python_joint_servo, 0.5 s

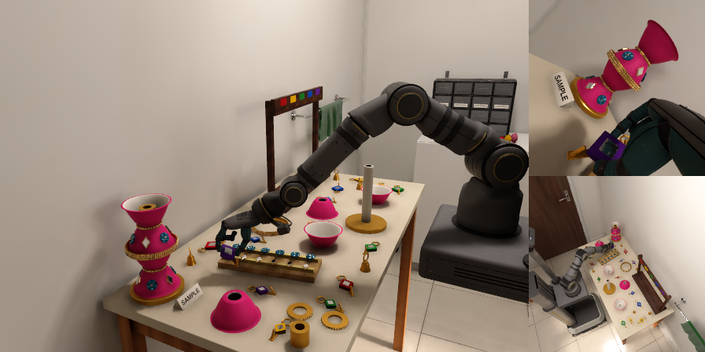R joints -31 50 1 85 5 -12 -10, 589 336 66, 31 13 -94, 77 54 33, 20, tips 13 16 104, 13 59 105, 5 37 55. Torso joints 525. Base. Camera 53 1031 537, 50 -81 -31, -86 -51 -3
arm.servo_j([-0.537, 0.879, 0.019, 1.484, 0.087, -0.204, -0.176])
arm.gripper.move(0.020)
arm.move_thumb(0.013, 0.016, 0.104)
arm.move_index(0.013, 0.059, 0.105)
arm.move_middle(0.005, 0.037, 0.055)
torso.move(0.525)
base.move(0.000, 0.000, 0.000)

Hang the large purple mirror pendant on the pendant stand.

arm.servo_j([-0.308, 0.638, 0.045, 2.000, -0.246, -0.769, -0.292])
arm.gripper.move(0.005)
arm.move_thumb(0.014, 0.027, 0.103)
arm.move_index(0.014, 0.049, 0.103)
arm.move_middle(0.005, 0.038, 0.053)
